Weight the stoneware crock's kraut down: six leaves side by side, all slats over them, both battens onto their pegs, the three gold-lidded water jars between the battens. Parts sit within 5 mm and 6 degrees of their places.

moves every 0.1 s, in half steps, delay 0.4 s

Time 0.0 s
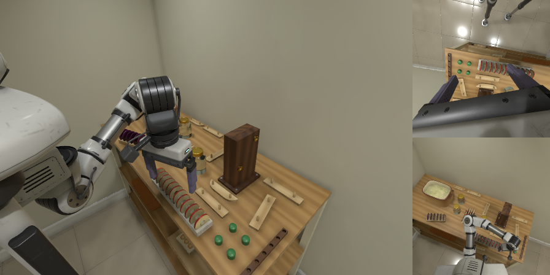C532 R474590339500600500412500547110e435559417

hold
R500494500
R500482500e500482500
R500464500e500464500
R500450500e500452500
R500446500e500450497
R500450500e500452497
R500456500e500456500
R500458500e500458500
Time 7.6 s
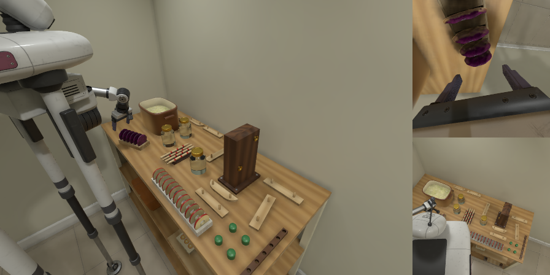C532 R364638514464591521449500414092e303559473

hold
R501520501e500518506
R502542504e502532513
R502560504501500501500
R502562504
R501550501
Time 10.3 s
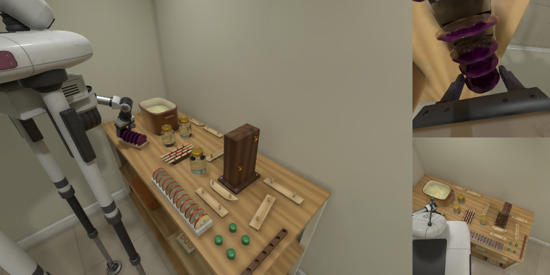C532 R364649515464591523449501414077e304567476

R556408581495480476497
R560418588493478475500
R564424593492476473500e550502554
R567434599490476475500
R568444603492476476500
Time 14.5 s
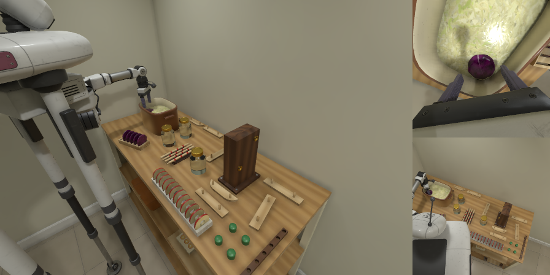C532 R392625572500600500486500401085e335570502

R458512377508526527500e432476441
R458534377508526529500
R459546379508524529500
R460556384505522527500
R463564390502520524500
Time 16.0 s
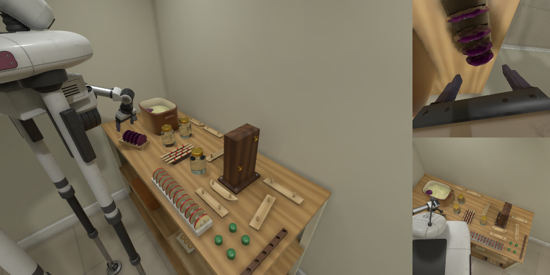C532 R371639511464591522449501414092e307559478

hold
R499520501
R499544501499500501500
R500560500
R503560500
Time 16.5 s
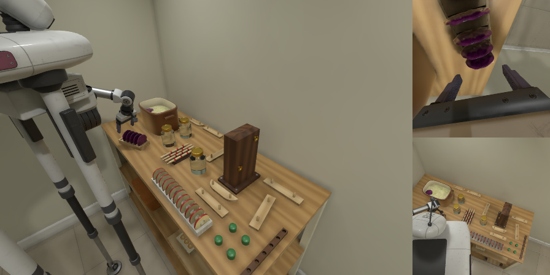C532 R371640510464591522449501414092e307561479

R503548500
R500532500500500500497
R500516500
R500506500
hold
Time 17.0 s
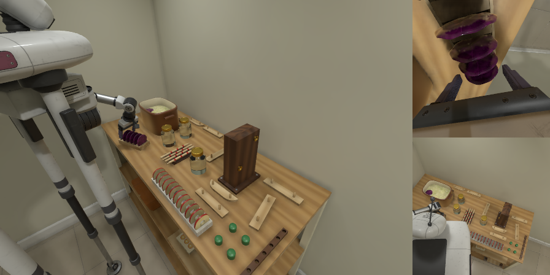C532 R371652511464591521449500414092e309567482

R500500500501500499497
hold
R500500500500500500497
hold
R500500500500500500497
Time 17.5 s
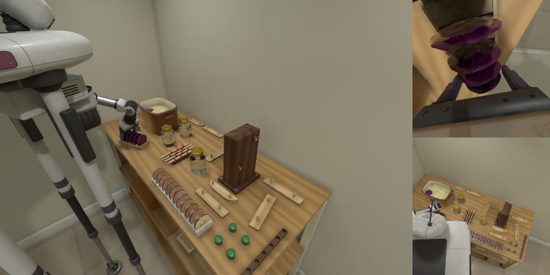C532 R371654511464591521449500414086e309568483

hold
R500500500500500500497
hold
R500500500500500500497
R500496500
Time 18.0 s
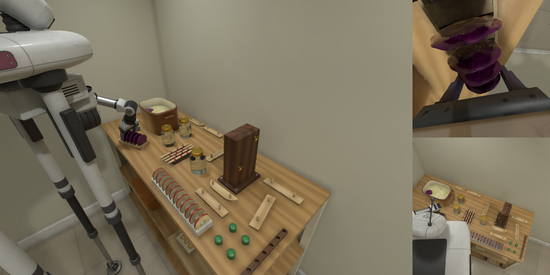C532 R371654511464591522449500414080e309568483

R500480500500500500497
R500460500e495482490
R501438501501496499497e486472482
R504422501503486494500
R510406507508466486497
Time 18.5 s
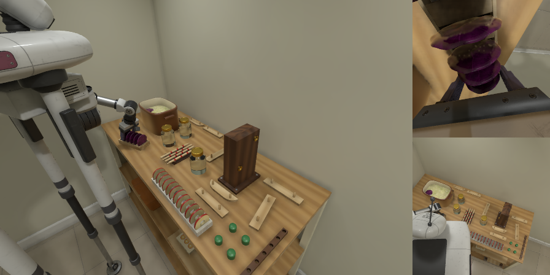C532 R371654511464591522449500414077e309568483

R520400513513446477500
R529404521516432474500
R536416525514428472500
R542430531513424474497
R547442535512424475500
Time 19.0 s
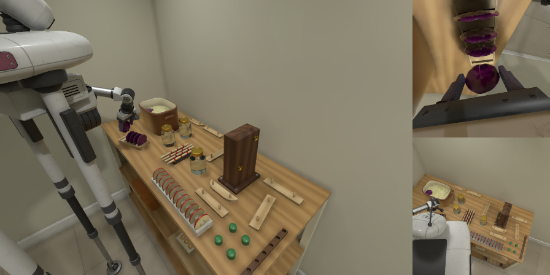C532 R373636511467592520463506407076e307561479

R551452539509424476500
R554460542509424476500
R559470546507422477500e536504538
R563476547505422480500e543502542
R566484550502422480500
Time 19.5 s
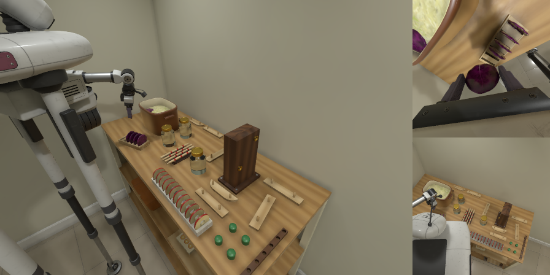C532 R383617518478597513527518406075e309557480

R570490554499422480500
R578502560498424482500
R582512564498428485500
R578526563497444489500
R568534557498462493500
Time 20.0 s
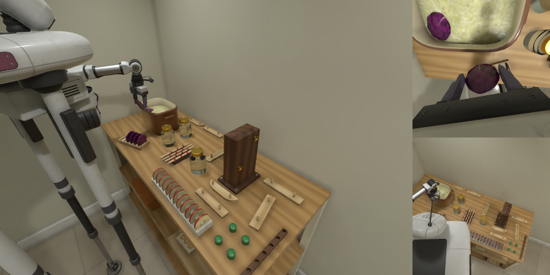C532 R398610530491599505583511445075e319556489

R549542542500482497500
R529542524
R512534511
R503524503
R500514500
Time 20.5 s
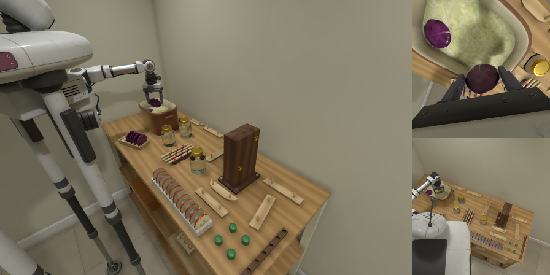C532 R417615545500600500600500491075e336559501

R500510500
hold
R500502500
hold
hold
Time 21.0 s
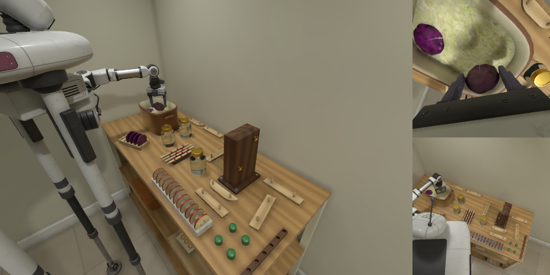C532 R419622547500600500600500491075e340563503

R500516500
R499534499499500499500
R498542493
R498538487
R499530477
R497528470
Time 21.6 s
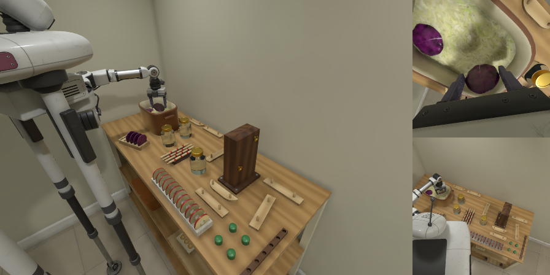C532 R419625547500600500600500491075e339565504

R497532473
R498536479
R499528486
R498518493500500500510
hold
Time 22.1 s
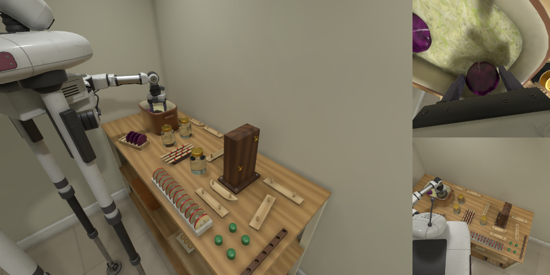C532 R419632542500600500600500491076e337567503

R500504500
hold
hold
hold
R500480500
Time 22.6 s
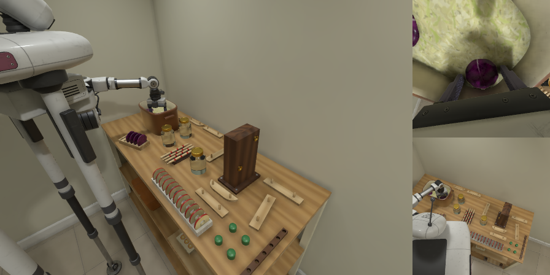C532 R418638539500600500600500491086e336570503

R500458500
R500440500e500476497
R499434499501498501500e498474496
R491420492503488503500
R478408483506476508503
R455412464510458512500
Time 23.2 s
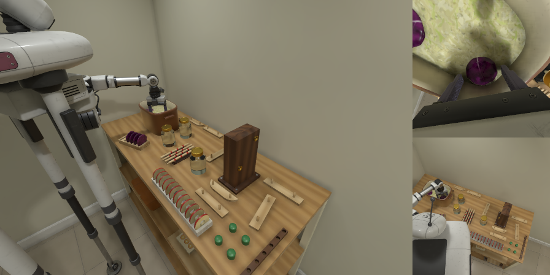C532 R418633539500600500600500491086e336568502

R434432445515446516506
R416468431519434518500
R409498425522430517500
R407528423525428517500e445480450
R410546426529428516500e449508461
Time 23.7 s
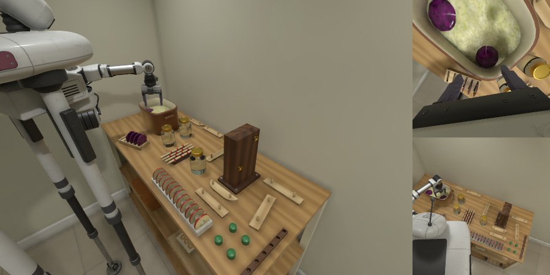C532 R412612535494600505599505512089e333556499

R418566430530432514500e461516472
R424576435530440511500e471510476
R440582447523458507500
R456580462516474504500
R474572478506486503500
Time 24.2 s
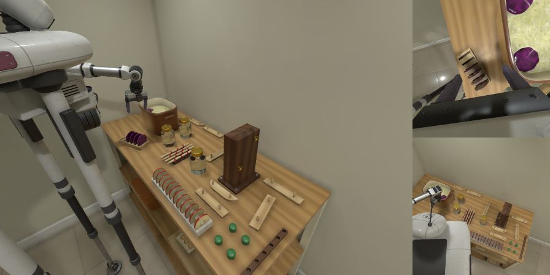C532 R388618515472594518569507572092e317548484

R487556488501494501500
R497540494
R499526499
R500514500
R500508500
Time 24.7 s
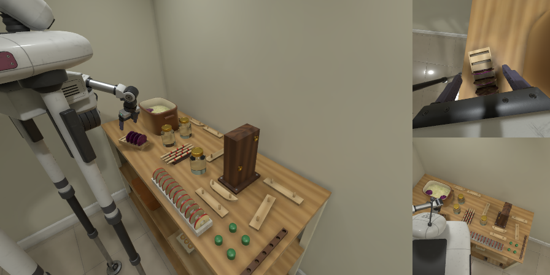C532 R378635507464591522551500586092e314552483

hold
hold
hold
R501522501
R501544501
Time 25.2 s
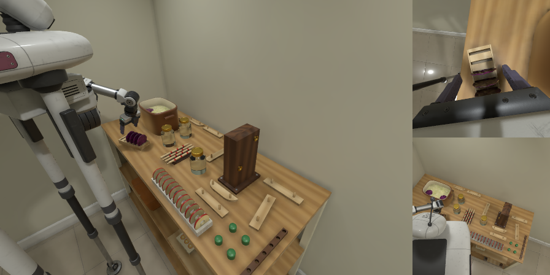C532 R378640506464591522551500586092e314555484

R503560500
R503560500
R501548499
R500532500500500500497
R499516501
hold
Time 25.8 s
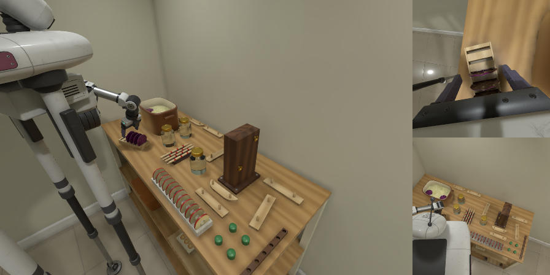C532 R378647506464591522551500586092e316560487

hold
R501500499500502500497
hold
R500500500500500500497
hold
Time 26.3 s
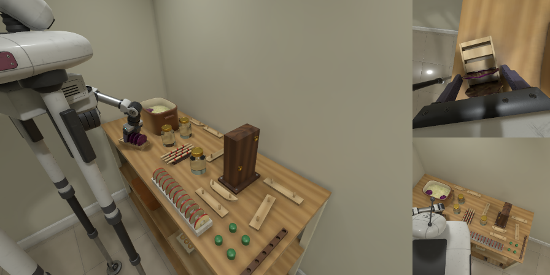C532 R378655506464591522551500586089e317564489

R500500500500500500497
R500500500
R500500500500500500497
hold
R500500500500500500497
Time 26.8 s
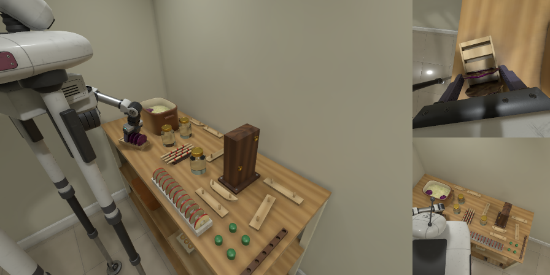C532 R378655506464591522552500586080e317564489

R500496500
R500480500500500500497
R500458500
R500442500500500500497
R501432501
R503418508496506499497
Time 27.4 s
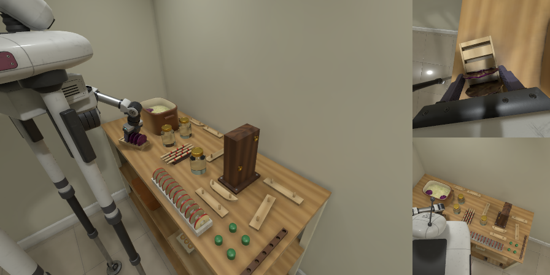C532 R378654506464591522552500585077e317564489

R508404521491512498500
R518396546484526496500
R528398570479538494500
R535410592474548493497
R540424604473556488500e519510523
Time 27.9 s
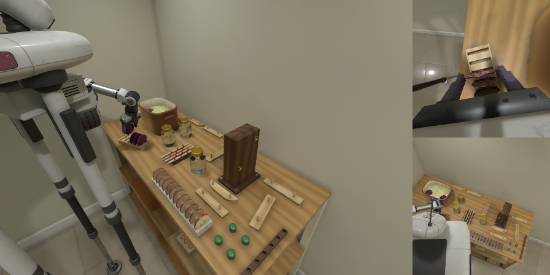C532 R379635508466591521555501583076e314552483

R546442615472562486500
R548454620474566484500
R549468624478566485500
R549478627481564485500
R551494628485558484500
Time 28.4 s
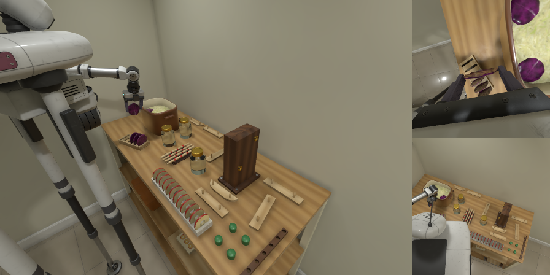C532 R388613530480597512584511552075e318550485

R549506627489550485500
R545526617494538489500
R537542602495524493500
R524556571500512497500
R512558541
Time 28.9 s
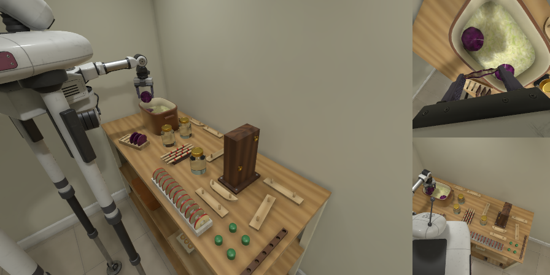C532 R400608558496600502600504506075e331556497

R504546517
R500530506
R501518501
R500512500
hold
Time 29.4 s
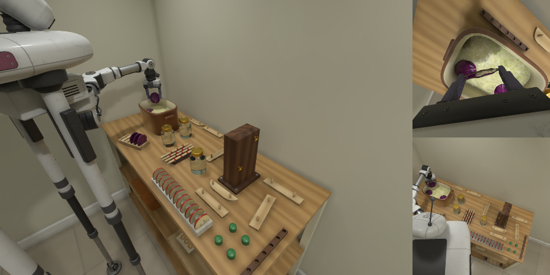C532 R407620577500600500600500491075e349566507

hold
hold
R499518499
R497534497
R497542503
R499536513
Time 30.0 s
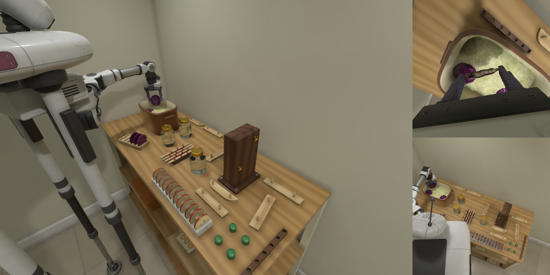C532 R407622577500600500600500491075e348567507

R502532524
R503530530
R503532527
R502536521
R502526513500500500500
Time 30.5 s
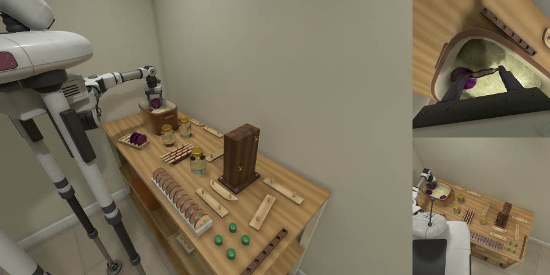C532 R406630579500600500600500491076e349571508

R500518506500500500510
R500508503
hold
hold
R500500500
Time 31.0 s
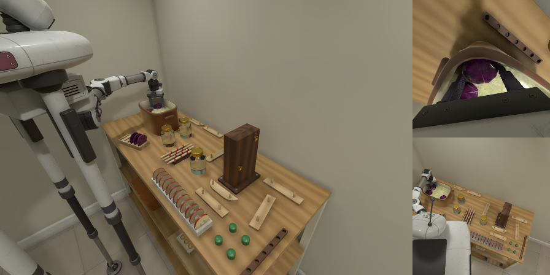C532 R407637584500600500600500491075e355575510

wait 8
R500480500
R500458497
R496432483501508501500
R491422462502520504500
R481424431503540508500
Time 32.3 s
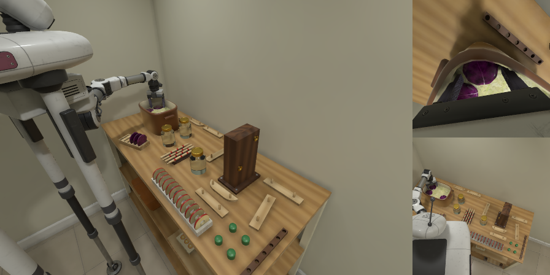C532 R407638584500600500600500491086e355575510

R475434406502560513503
R471452392502574515500e421462462
R473464394501578517505e428470461
R474480398498580520500
R475486403497580521500
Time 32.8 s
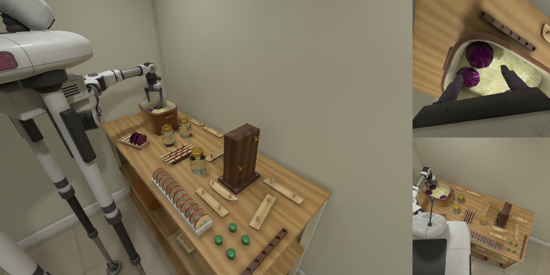C532 R405623577497600502597503478086e348566507

R475492403495580523500
R473496405493578523500
R475502406490578526500
R475508406487578526500
R474516401486578528500
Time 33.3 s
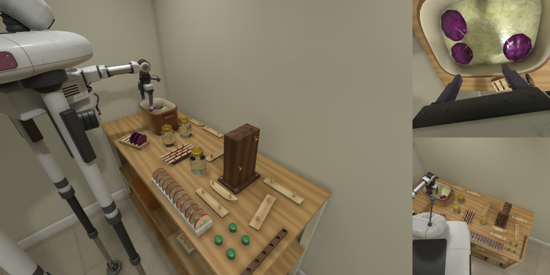C532 R398614552485598509562517423091e330558498

R474524395484576529500
R474540392483572528500e482498484
R474556395483564525500e484512491
R478572412485546519500
R483580433491528513500
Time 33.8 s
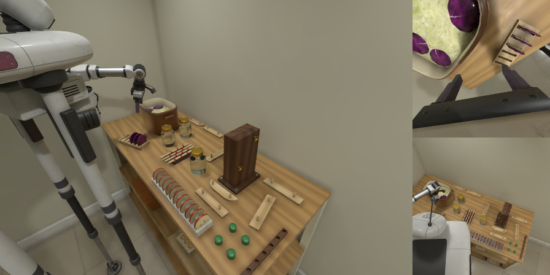C532 R391615528473595517496517401091e322552490

R491574459
R496562480
R500542494
R500528497500500500500
R500516500
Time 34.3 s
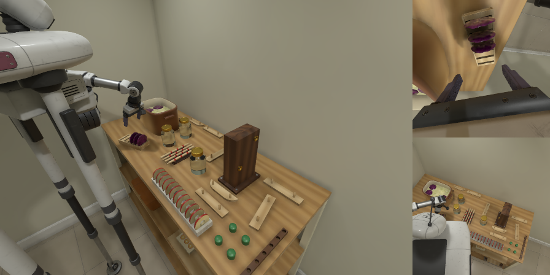C532 R385629505464591522450501414091e319555488

R500510500
hold
hold
hold
R503520500
